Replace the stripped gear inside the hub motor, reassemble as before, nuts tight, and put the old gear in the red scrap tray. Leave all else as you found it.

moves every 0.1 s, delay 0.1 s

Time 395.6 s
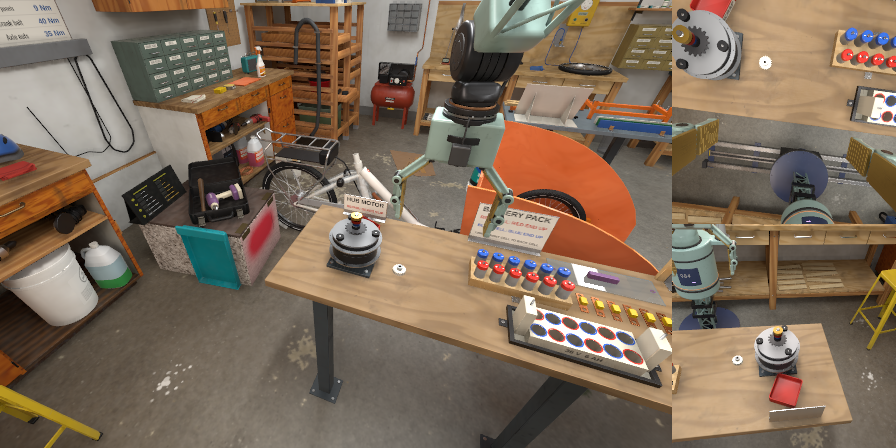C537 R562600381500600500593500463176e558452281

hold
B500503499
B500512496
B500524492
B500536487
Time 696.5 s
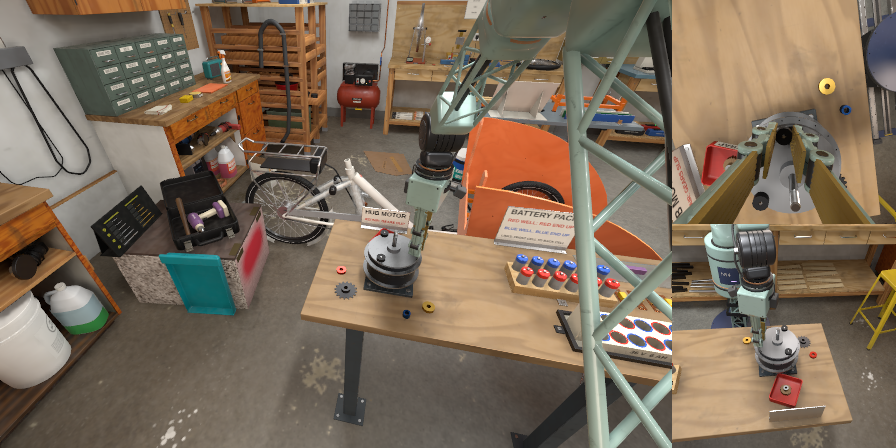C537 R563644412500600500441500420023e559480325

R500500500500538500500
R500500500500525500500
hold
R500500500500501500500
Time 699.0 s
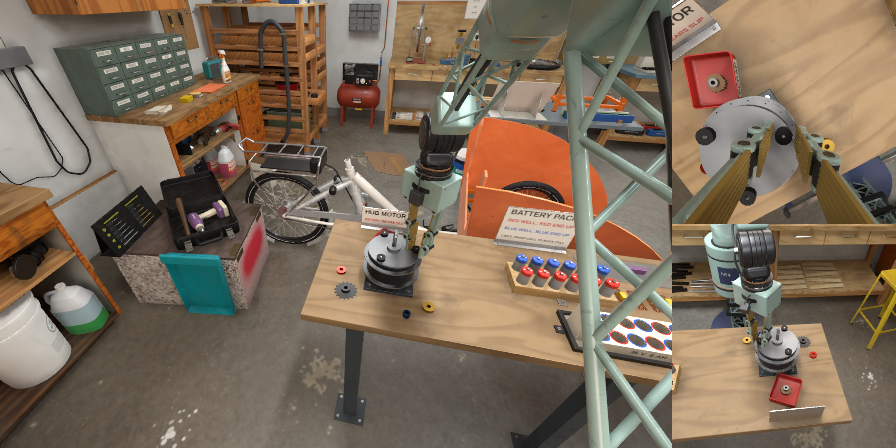C537 R563644412500600500568500427035e559480325

R500500500500460500500
R500500500500460500500
R500500500500459500500
R500500500500459500500
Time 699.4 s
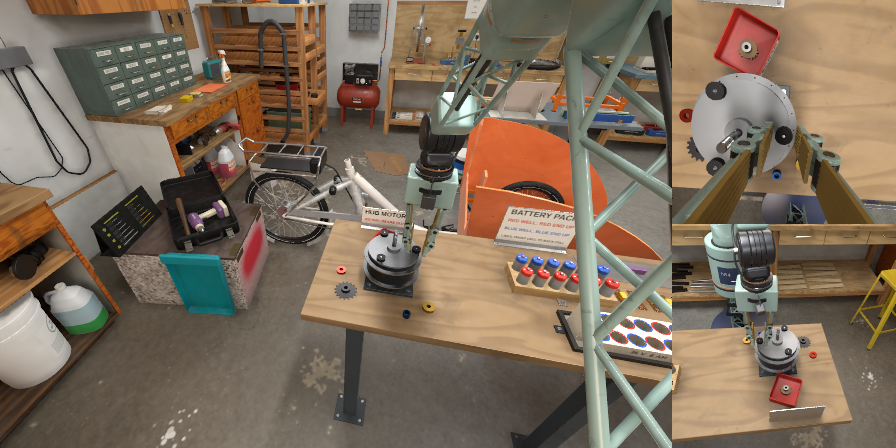C537 R563644412500600500598500479035e559480325

R500500500500460500500
R500500501500460500500
R500499501500460500500
R500500500500460500500
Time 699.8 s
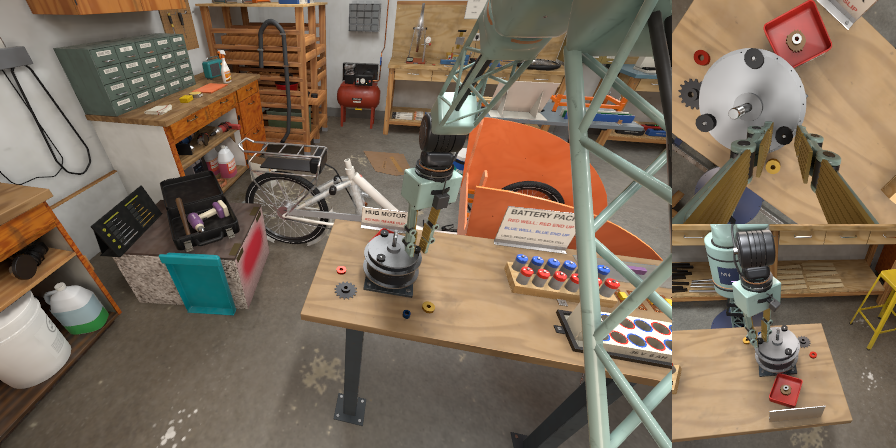C537 R563644412500600500589500547035e560480325

R500500499500460500500
R500500500500460499500
R500500500500460499500
R500500500500460500500
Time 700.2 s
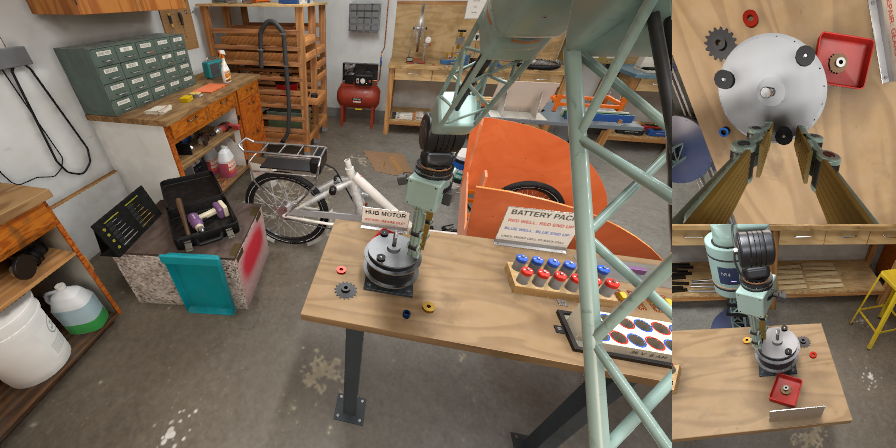C537 R563644412500600500553500585035e559480325

R500500500500460500500
R500500500500459500500
R500500500500459500500
R500500500500464500500
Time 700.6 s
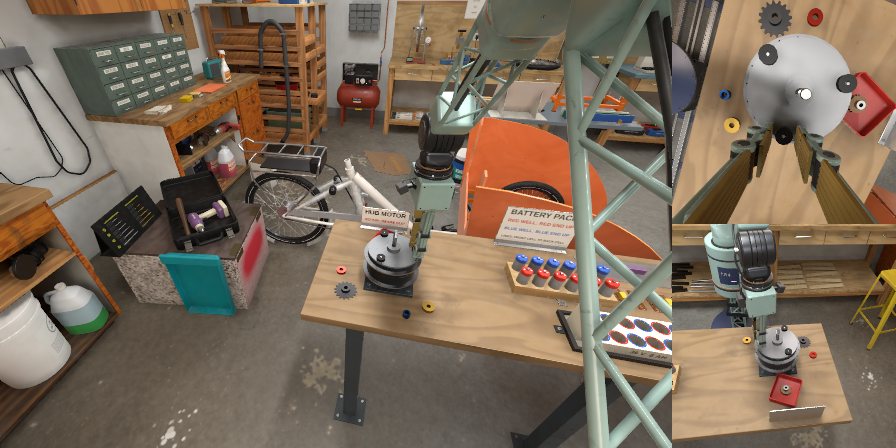C537 R563644412500600500494500600035e559480325

R500500500500479500500
R500500500500493500500
R500500500
R500500500500500500465
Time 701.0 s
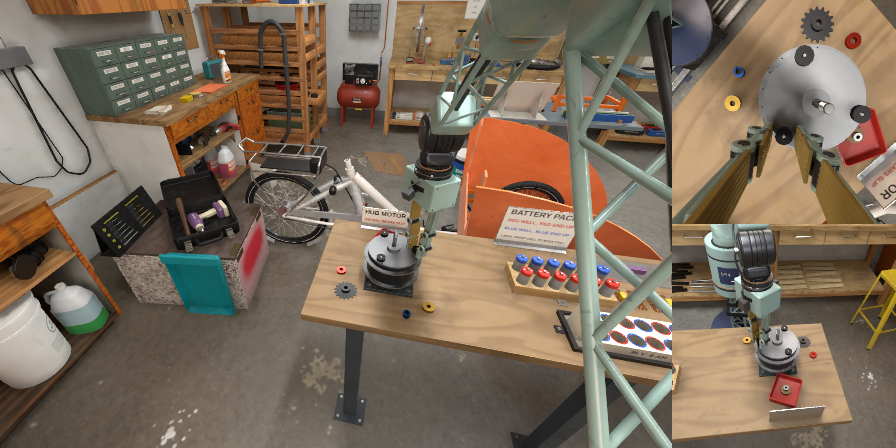C537 R563644412500600500460500592035e559480325

hold
R500500500
hold
hold
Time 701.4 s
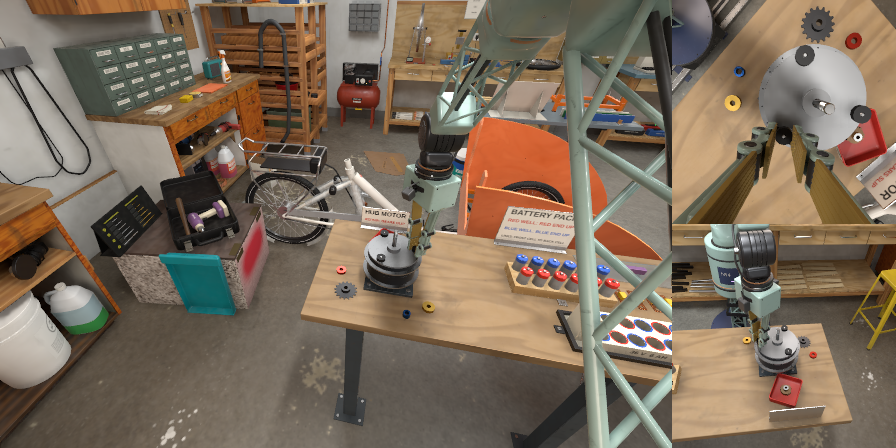C537 R563644412500600500460500592023e559480325

hold
R500500500500504500500
R500500500500519500500
R500500500500534500500
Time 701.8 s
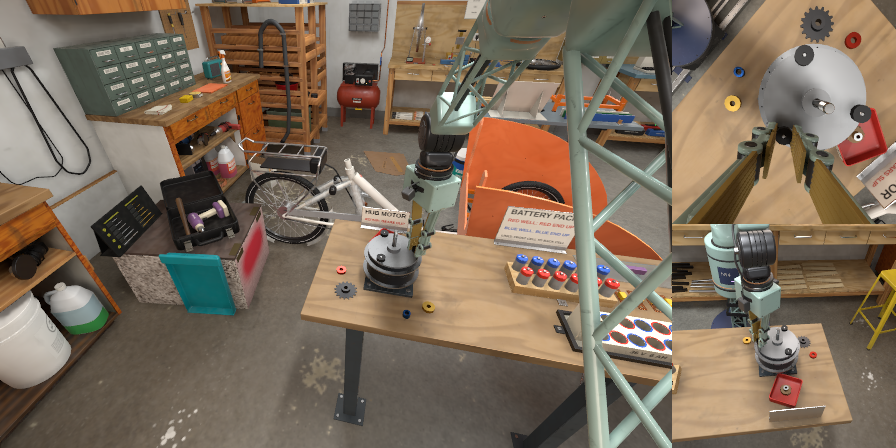C537 R563644412500600500462500593023e559480325

R500500500500540500500
R500500500500540500500
R500500500500540500500
R500500500500540500500
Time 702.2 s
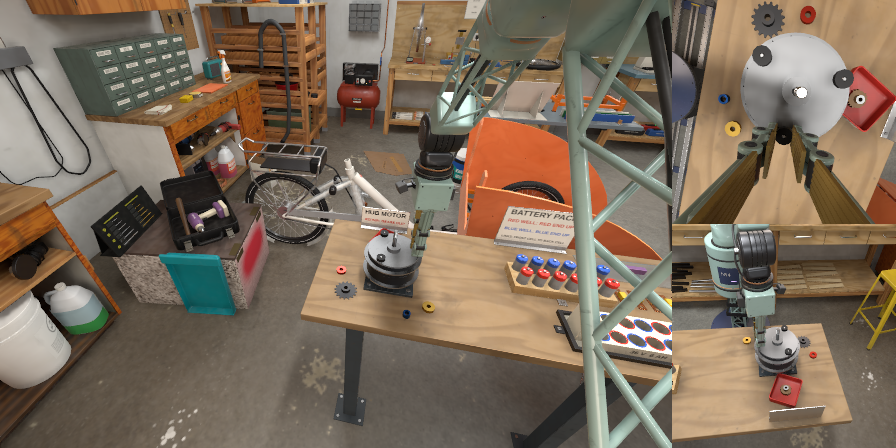C537 R563644412500600500516500599023e559480325

R500500500500541500500
R500500500500540500500
R500500500500540500500
R500500500500540500500
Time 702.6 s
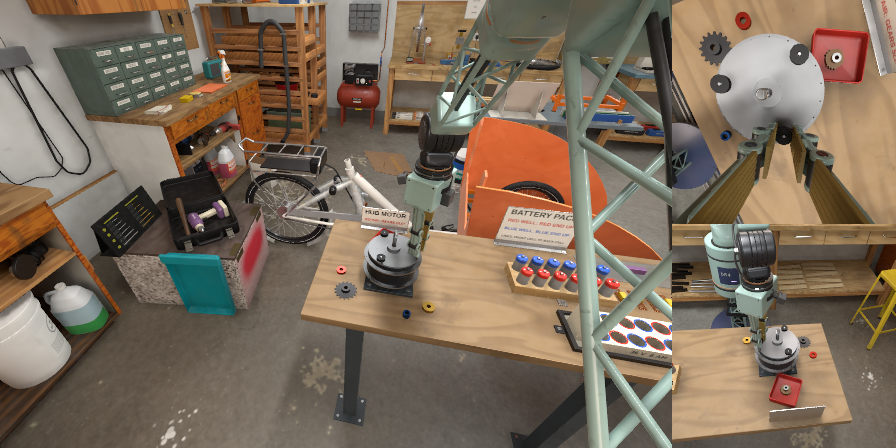C537 R563644412500600500570500571023e559480325

R500500500500540500500
R500500500500541500500
R500500500500541500500
R500500500500540500500
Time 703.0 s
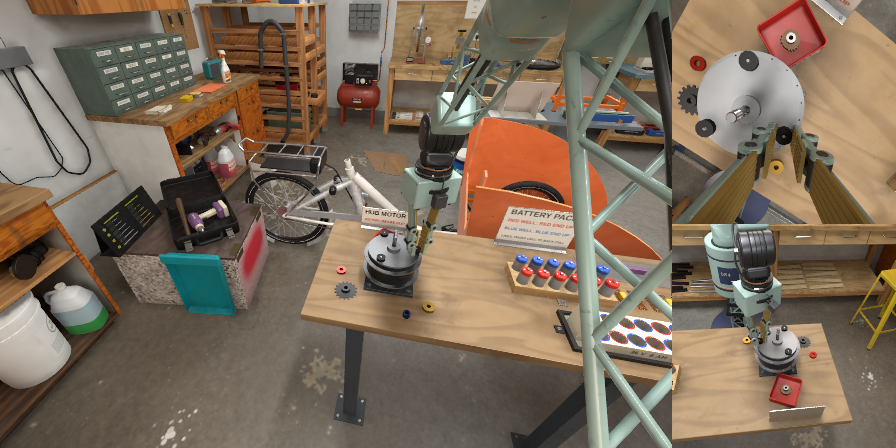C537 R563644412500600500598500518023e559481325

R500500500500540500500
R500500500500540500500
R500500500500541500500
R500500500500541500500
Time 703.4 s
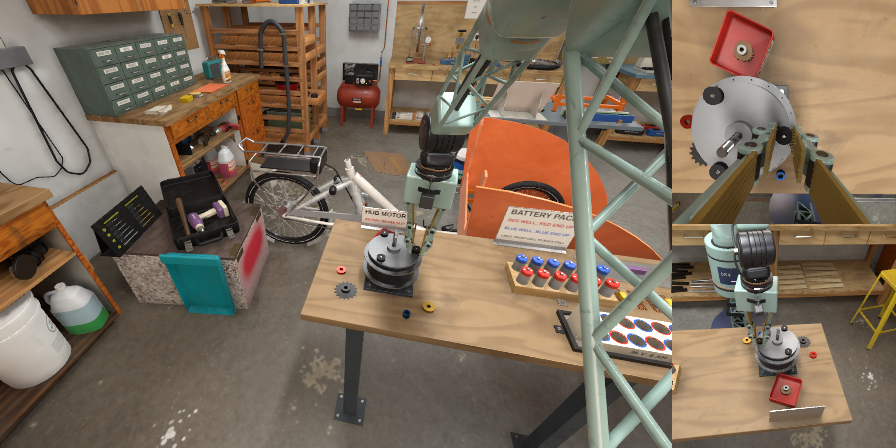C537 R563644412500600500591500459023e559481325

R500500500500540500500
R500500500500540500500
R500500500500540500500
R500500500500541500500
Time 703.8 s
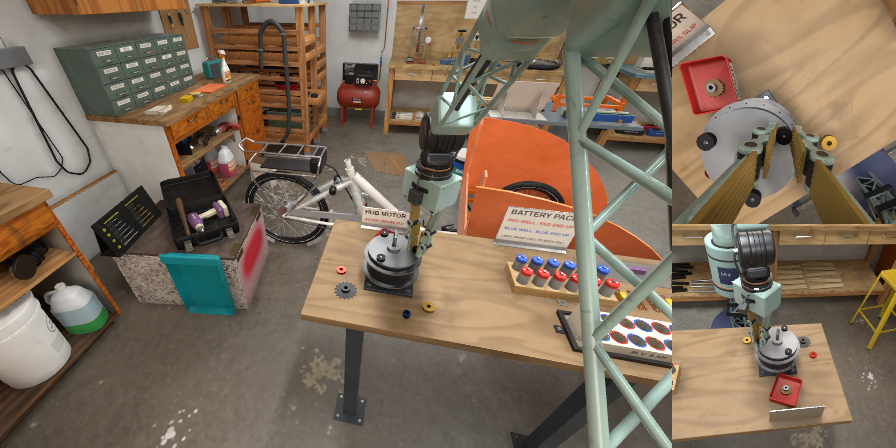C537 R563644412500600500551500414023e560480325

R500500500500541500500
R500500500500540500500
R500500500500540500500
R500500500500540500500
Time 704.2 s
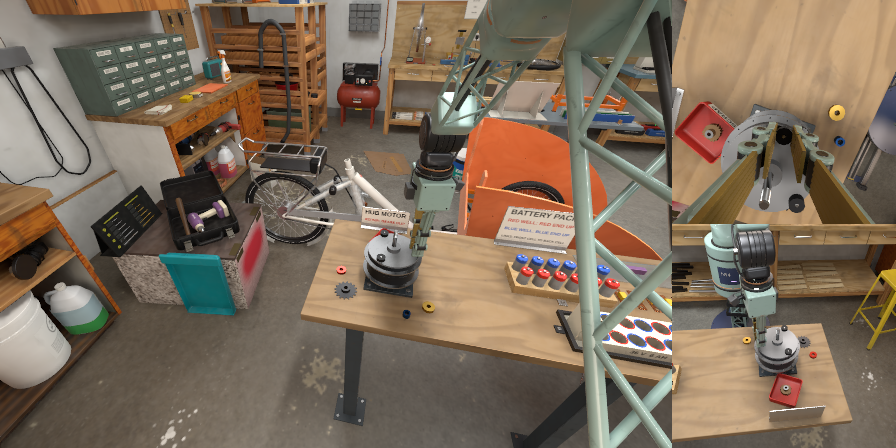C537 R563644412500600500492500400023e560480325

R500500500500540500500
R500500500500541500500
R500500500500541500500
R500500500500540500500
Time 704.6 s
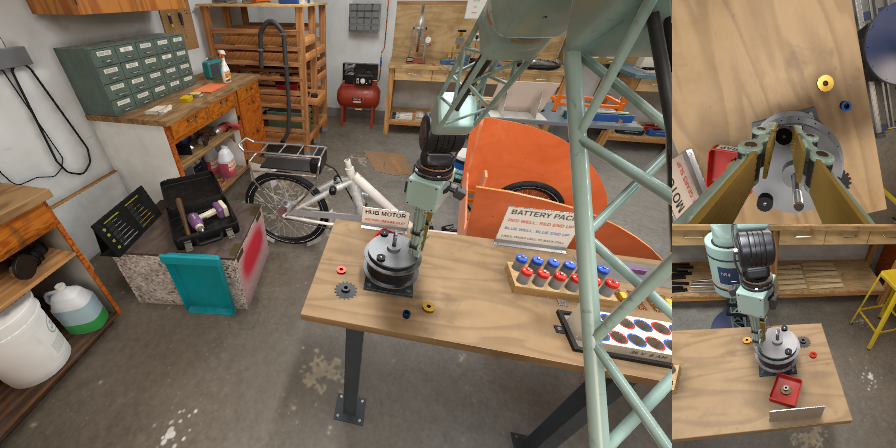C537 R563644412500600500436500423023e560480325

R500500500500534500500
R500500500500519500500
hold
hold
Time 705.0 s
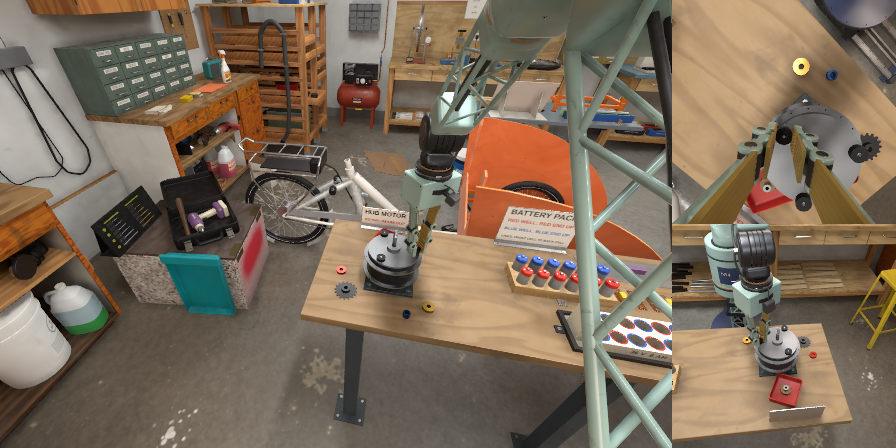C537 R563644412500600500408500460023e559480325

R500500500500500500512
hold
hold
hold
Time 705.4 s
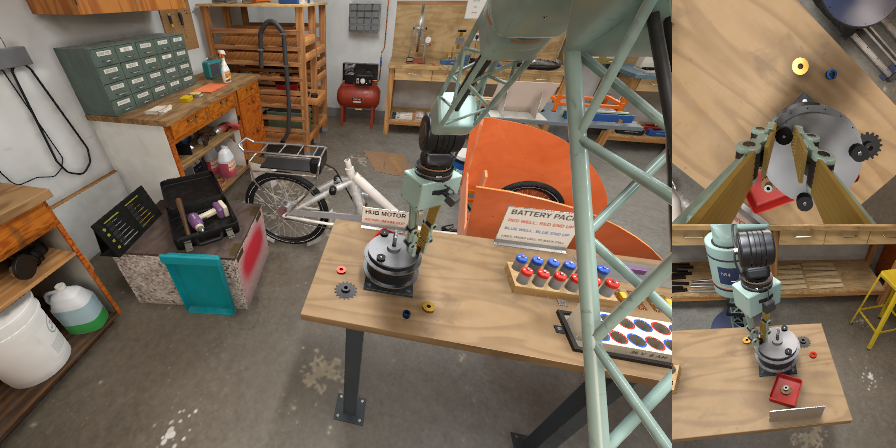C537 R563644412500600500408500461032e559480325

R500500500500498500500
R500500500500486500500
R500500500500470500500
R500500500500461500500
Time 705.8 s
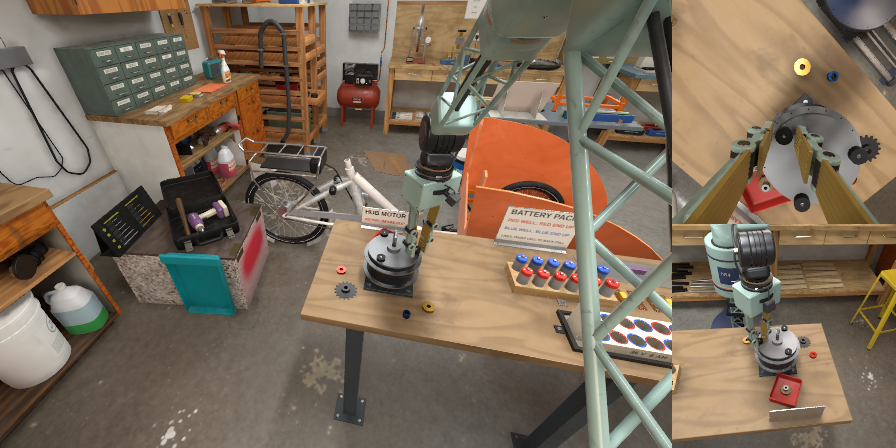C537 R563644412500600500412500453035e559480325

R500500500500460500500
R500500500500460500500
R500500500500460500500
R500500500500459500500
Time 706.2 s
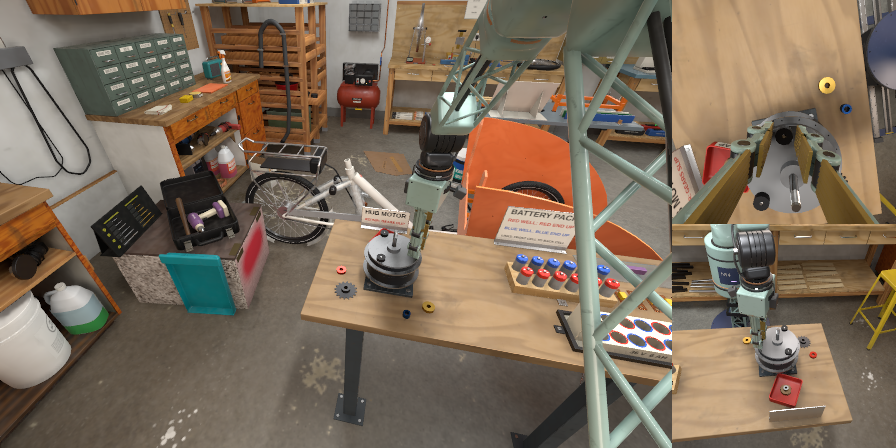C537 R563644412500600500453500412035e560480325

R500500500500460500500
R500500500500460500500
R500500500500460500500
R500500500500459500500
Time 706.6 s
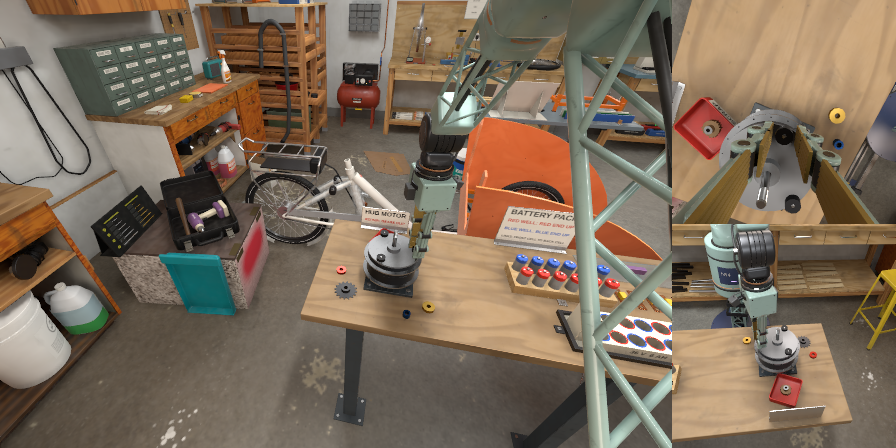C537 R563644412500600500512500401035e560480325

R500500500500459500500
R500500500500460500500
R500500500500460500500
R500500500500460499500
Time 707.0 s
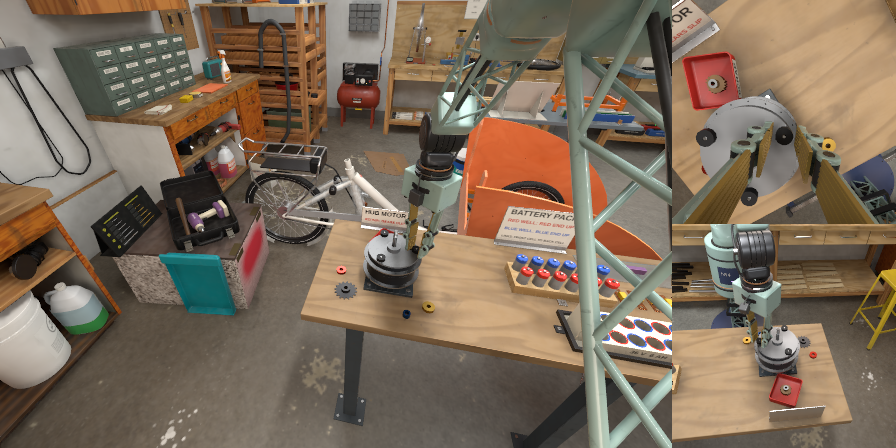C537 R563644412500600500567500426035e560481325

R500500500500460499500
R500500500500459500500
R500500500500459500500
R500500500500460500500
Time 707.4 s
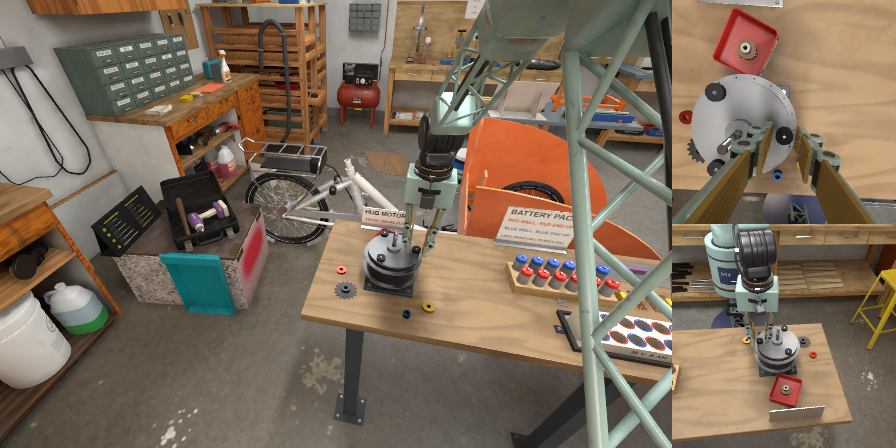C537 R563644412500600500598500478035e559481325

R500500500500460500500
R501500500500460500500
R500500500500460500500
R499500500500460500500
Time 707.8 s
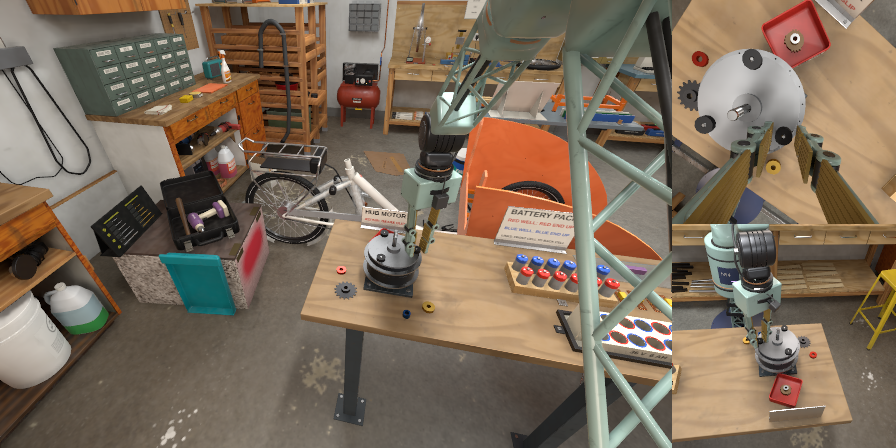C537 R563644412500600500592500538035e559480325

R500500500500459500500
R500500500500460500500
R500499500500460500500
R500500500500460500500
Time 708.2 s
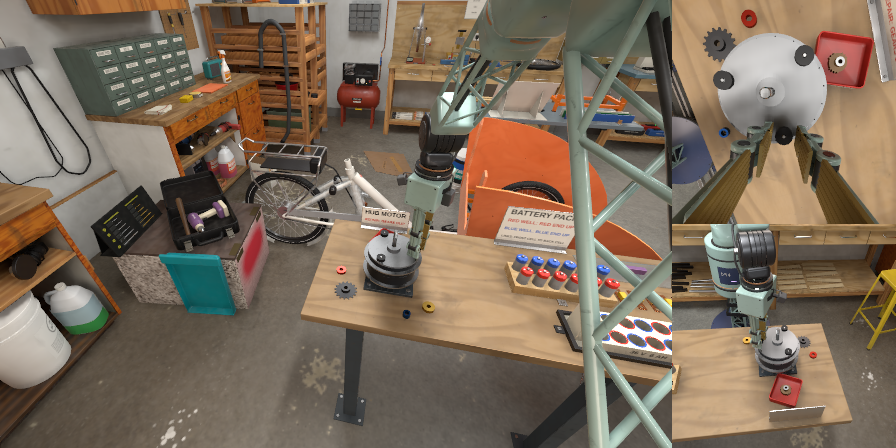C537 R563644412500600500554500584035e559480325

R500500500500459500500
R500500500500460500500
R500500500500460500500
R500500500500462500500
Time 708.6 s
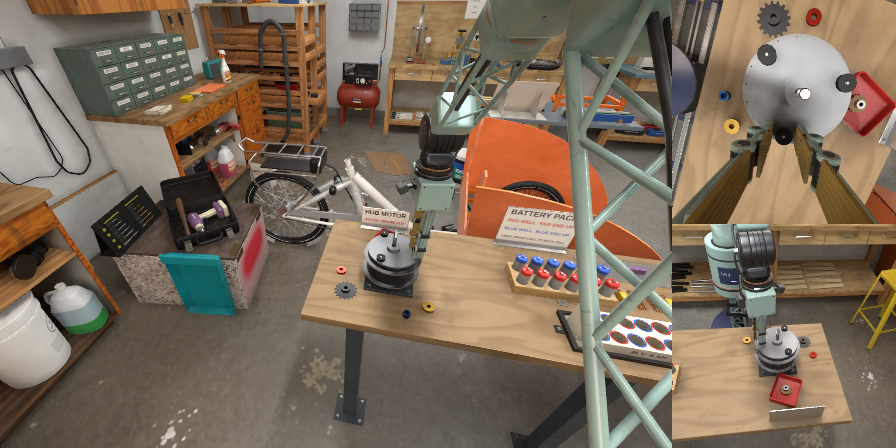C537 R563644412500600500496500600035e559480325

R500500500500476500500
hold
hold
R500500500500501500465
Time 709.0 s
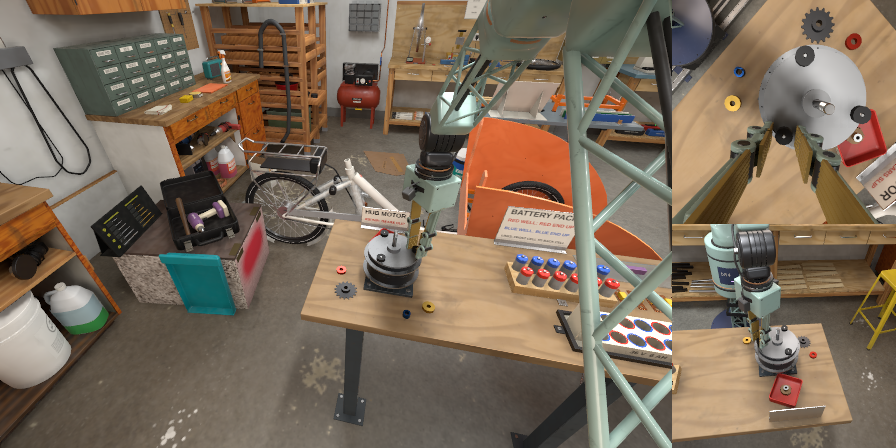C537 R563644412500600500460500592035e559480325

hold
hold
hold
hold
hold
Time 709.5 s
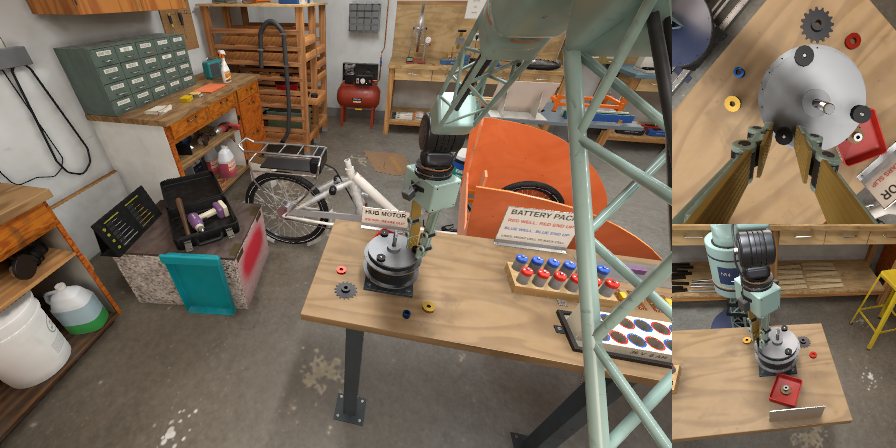C537 R563644412500600500461500592028e559480325

hold
hold
R500500500500503500500
R500500500500517500500
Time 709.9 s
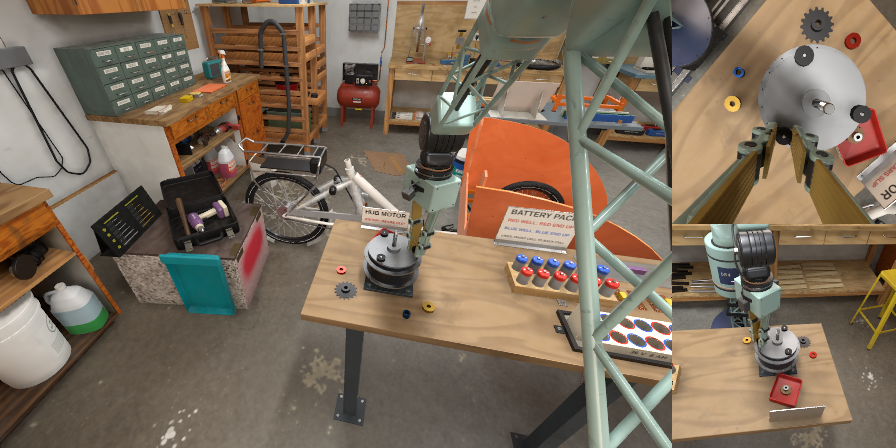C537 R563644412500600500461500592023e559480325

R500500500500532500500
R500500500500539500500
R500500500500540500500
R500500500500540500500
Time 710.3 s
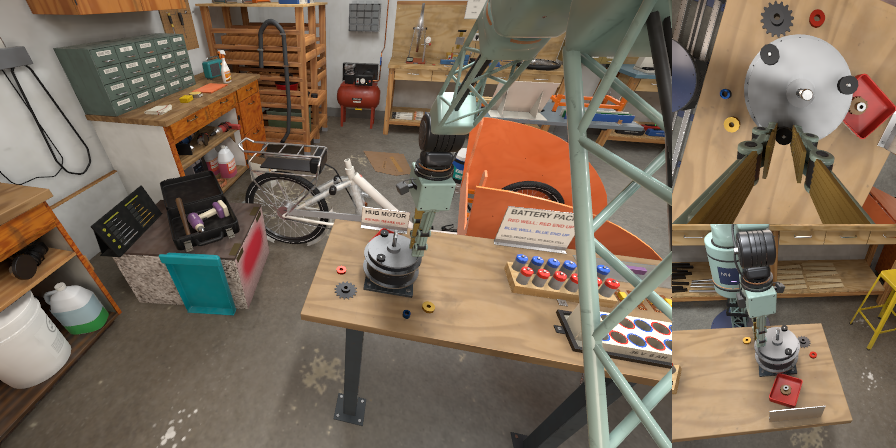C537 R563644412500600500507500600023e559480325

R500500500500540500500
R500500500500541500500
R500500500500541500500
R500500500500540500500
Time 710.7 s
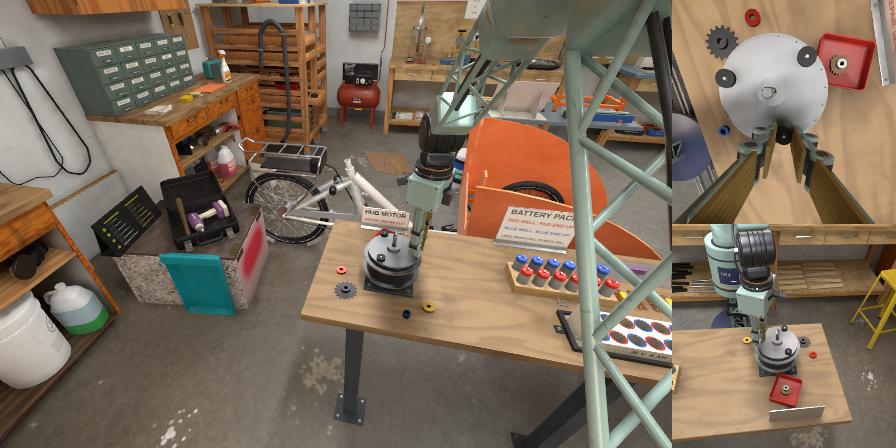C537 R563644412500600500563500577023e559480325

R500500500500540500500
R500500500500540500500
R500500500500541500500
R500500500500541500500
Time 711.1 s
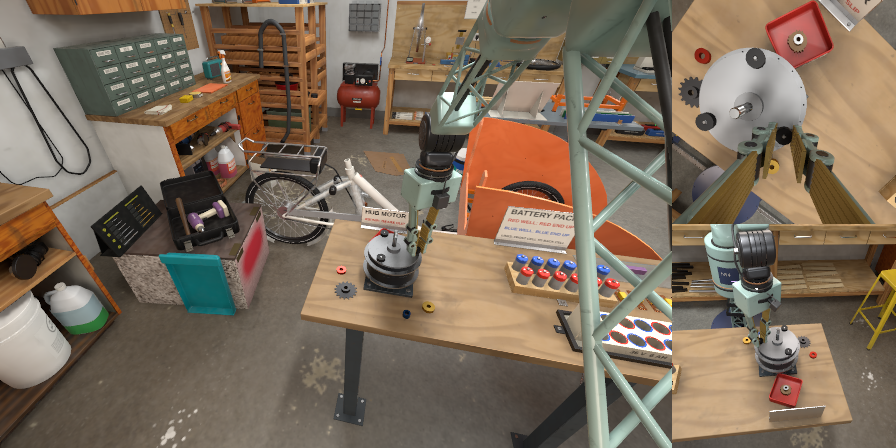C537 R563644412500600500596500527023e559480325

R500500500500540500500
R500500500500540500500
R500500500500540500500
R500500500500541500500
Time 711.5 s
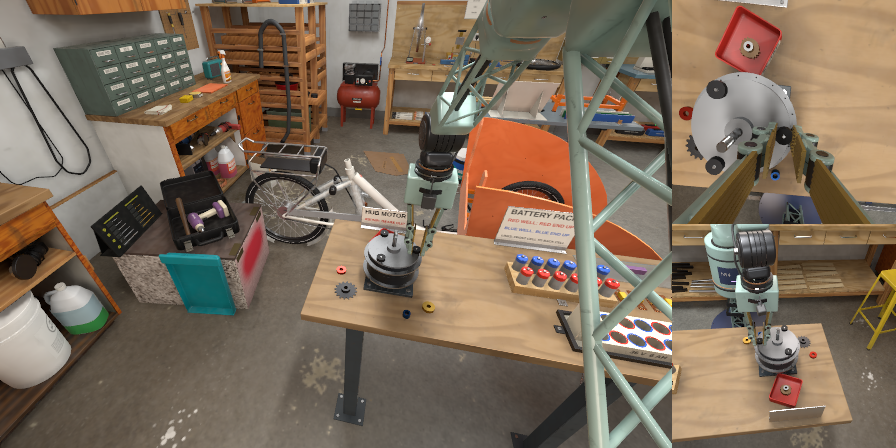C537 R563644412500600500594500467023e559480325

R500500500500541500500
R500500500500540500500
R500500500500540500500
R500500500500540500500
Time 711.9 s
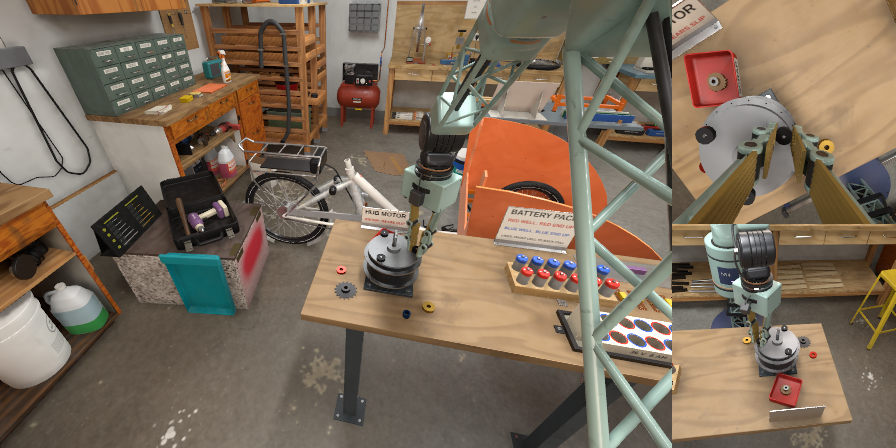C537 R563644412500600500558500419023e559480325

R500500500500540500500
R500500500500541500500
R500500500500541500500
R500500500500540500500
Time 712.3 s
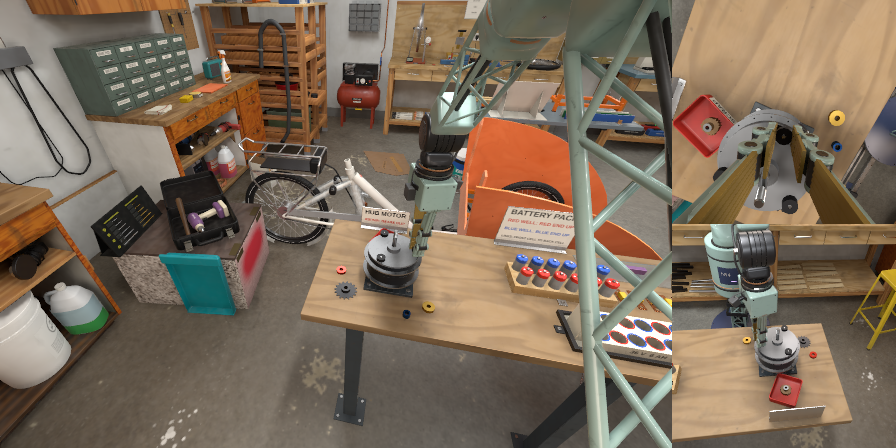C537 R563644412500600500501500400023e559480325

R500500500500540500500
R500500500500541500500
R500500500500541500500
R500500500500541500500
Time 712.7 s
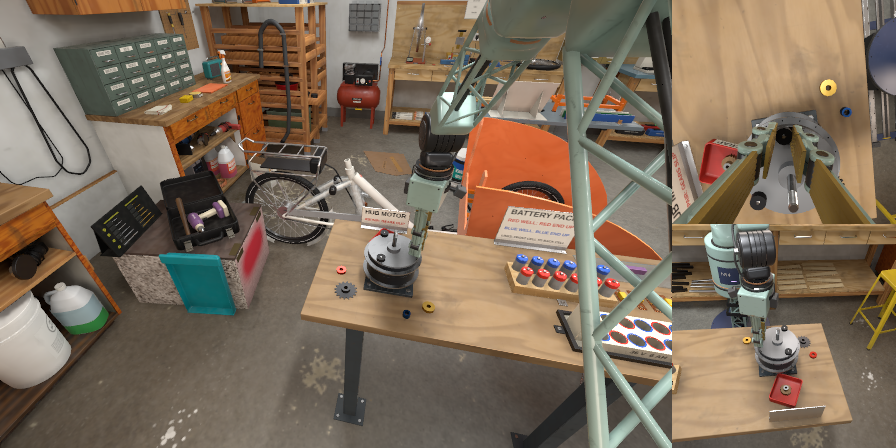C537 R563644412500600500444500417023e559480325

R500500500500542500500
R500500500500537500500
R500500500500522500500
R500500500500509500500
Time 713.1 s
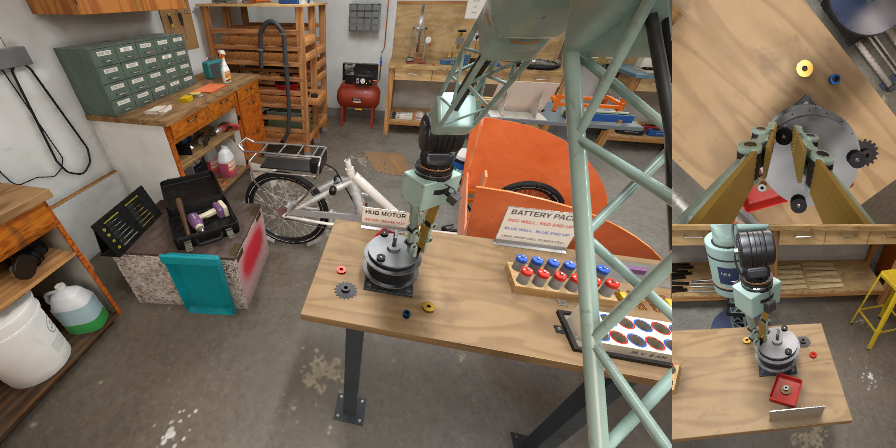C537 R563645412500600500410500456024e559481325

hold
hold
R500500500500502500517
hold
hold
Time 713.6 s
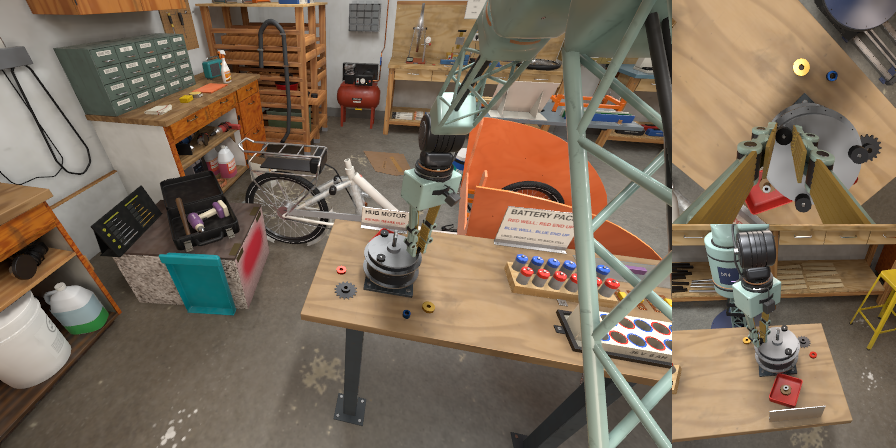C537 R563645412500600500409500459024e559481325

hold
hold
hold
R500496500
R500483500
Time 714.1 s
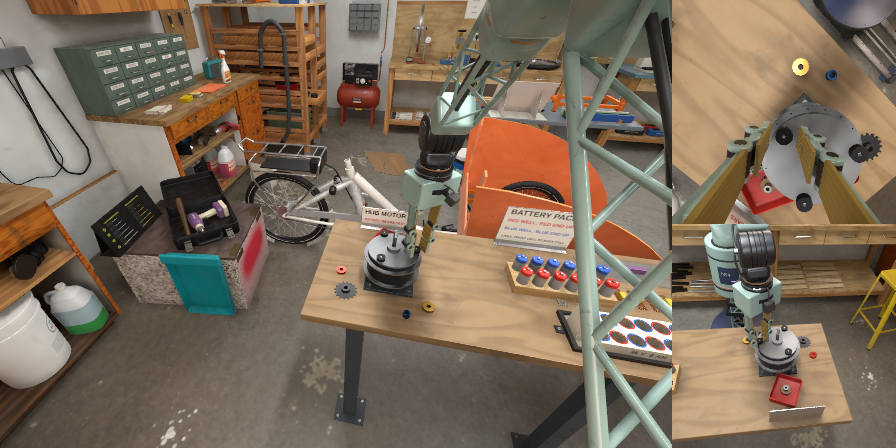C537 R563645412500600500408500460041e559481325

R499469500500495500505
R498455499500480500500
R495451499500465500500
R485453497500459500500
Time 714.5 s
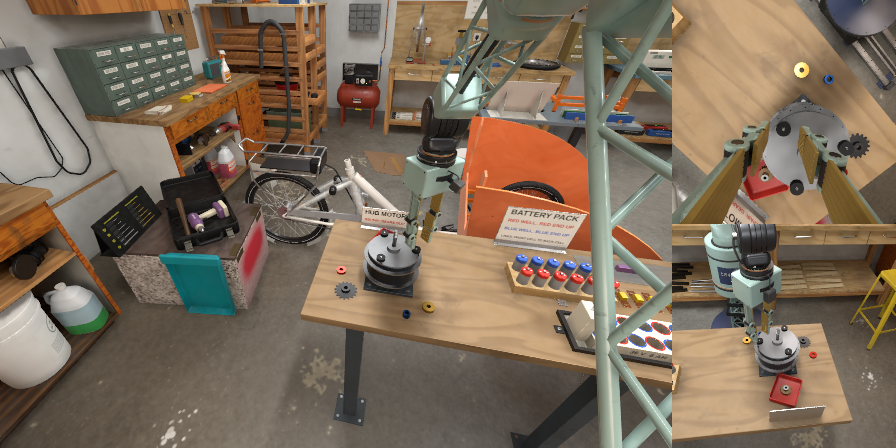C537 R562632412500600500414500449046e559475319

R472462494499457500500
R457477491499457500500
R446490489499457500500
R440502488499457500500
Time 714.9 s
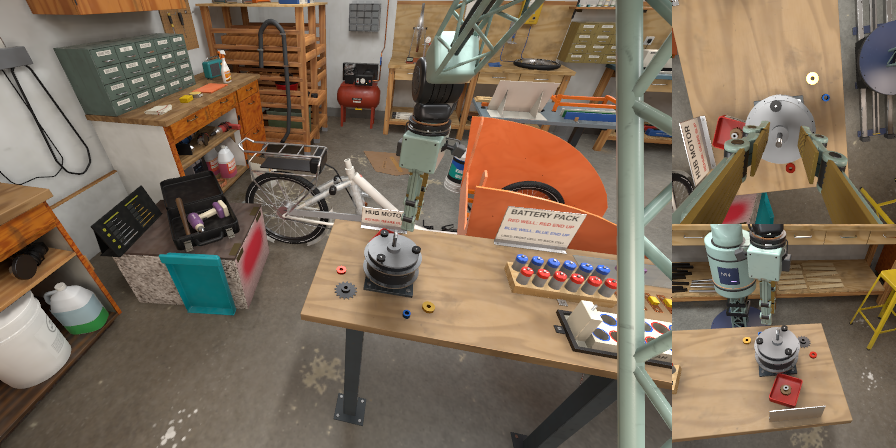C537 R551616410500600501461501408046e553468310

R439511487499457500500
R443521487499457501500
R448530489499457501500
R458542491499457501500
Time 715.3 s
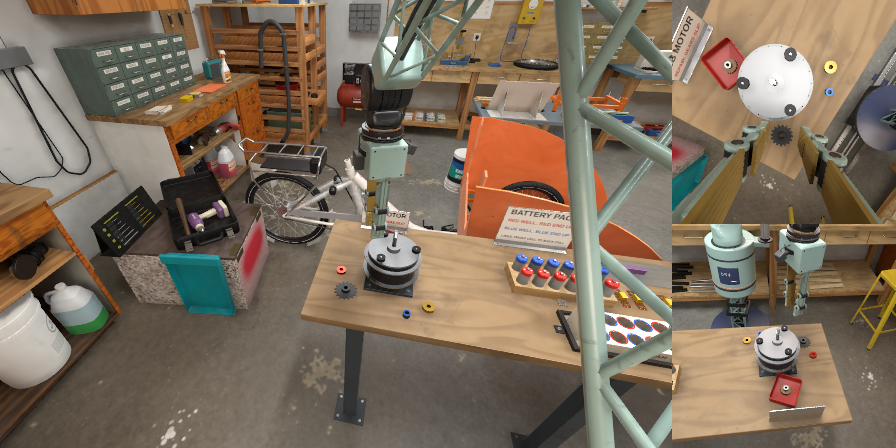C537 R526620405501600500524500403046e541468309

R469552493500457502500
R482559497500458502500
R491560498500458502500
R496555499500458502500
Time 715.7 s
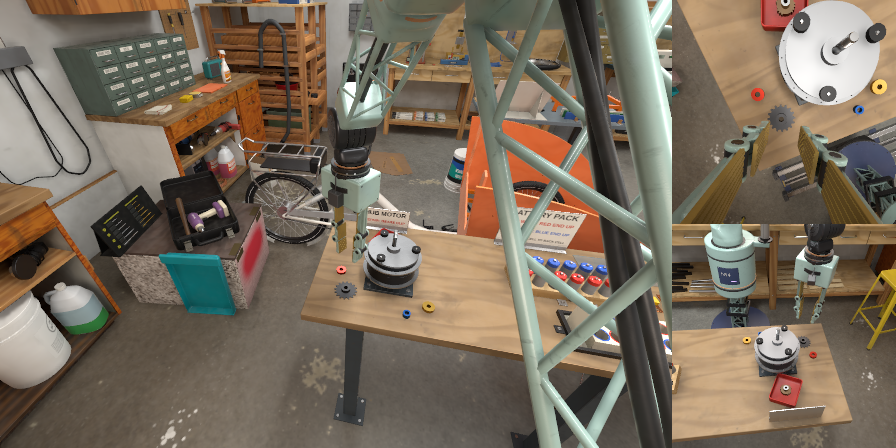C537 R512640402502600500578499437046e531476317

R499547499500459501500
R500533500501460501500
R501521500501461501500
R501509499501475501500
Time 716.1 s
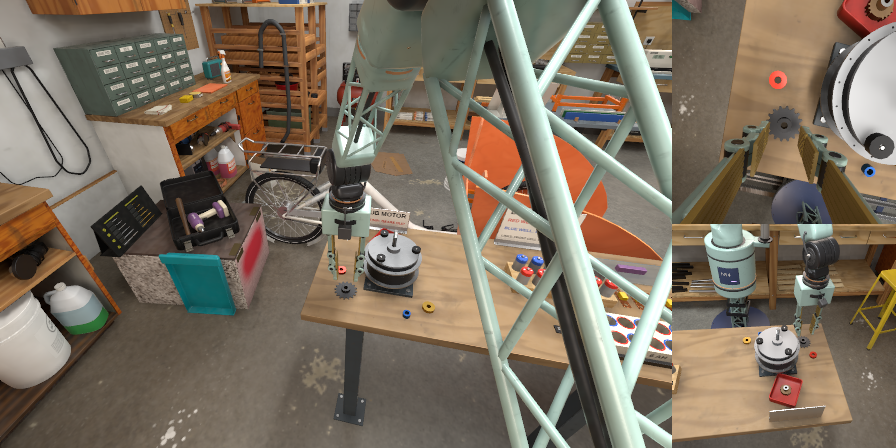C537 R510661401501600499600499495046e528486327

R500503500501491500500
R500500500500499500500
hold
hold
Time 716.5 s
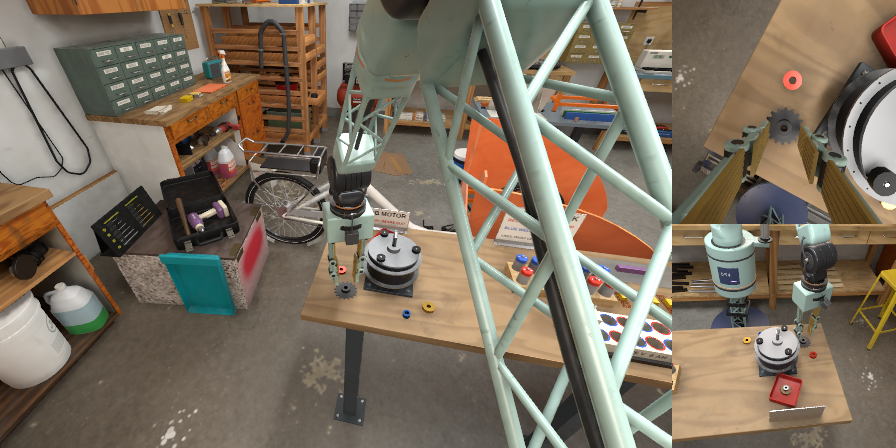C537 R511663401500600500598500518046e528487329

R500510499
R501520499
R501524500
R500519500
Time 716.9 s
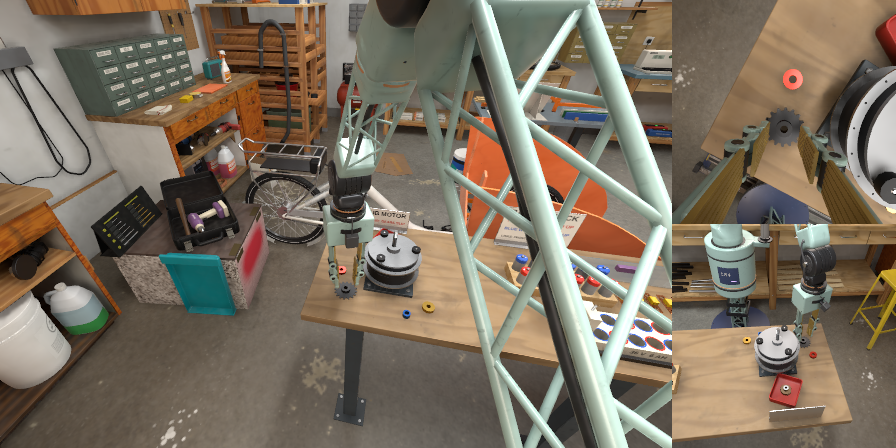C537 R511667401500600500598500517046e528489331

R500511500
R500505500
R500501500
hold
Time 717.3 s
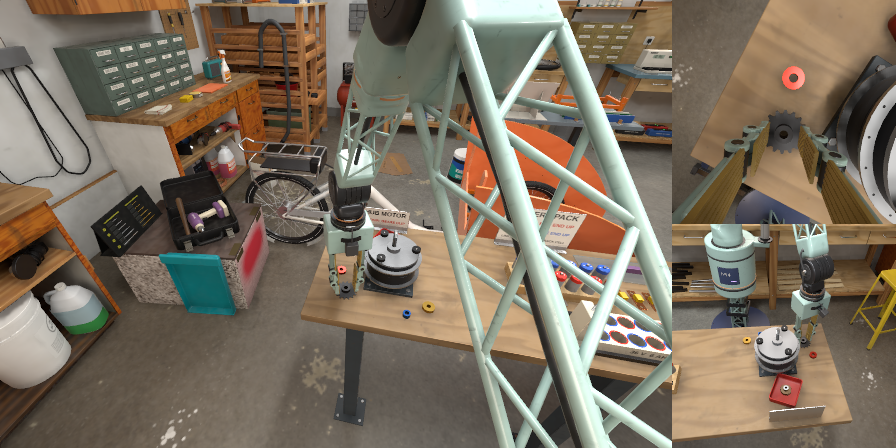C537 R511673401500600500599500517046e527493334

hold
R500500500500500500460
R500500500500500500460
R500500500500500500460
R500500500500500500460
